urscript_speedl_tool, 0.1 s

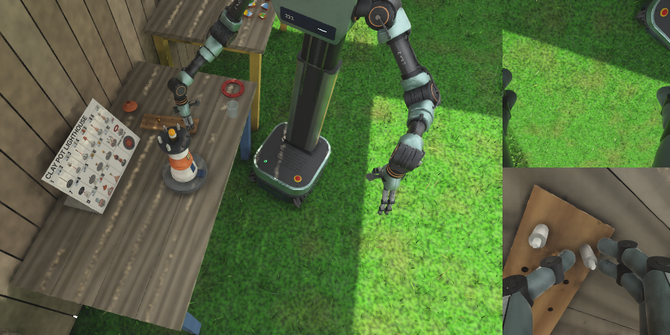R -309 1403 1052, 8 98 -17, 42 -19 -89, 22, tips 0 -20 146, 12 19 147, -12 20 147. L 459 1106 540, -1 100 0, -3 0 100, 126, tips 0 79 143, 12 -78 144, -12 -78 144. Base. Camera 1444, 0 87 50, 100 0 0

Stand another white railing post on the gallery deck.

speedl(in_tool([0.000, 0.000, 0.000, 0.00, 0.00, 0.00]), a=5) # right
rq_move(222) # right
set_thumb([0.000, 0.050, 0.000]) # right
set_index([0.000, -0.049, -0.001]) # right
set_middle([0.000, -0.046, 0.000]) # right
speedl(in_tool([0.000, 0.000, 0.000, 0.00, 0.00, 0.00]), a=5) # left
rq_move(0) # left
set_thumb([0.000, 0.000, 0.000]) # left
set_index([0.000, 0.000, 0.000]) # left
set_middle([0.000, 0.000, 0.000]) # left
set_base([0.000, 0.000, 0.00])
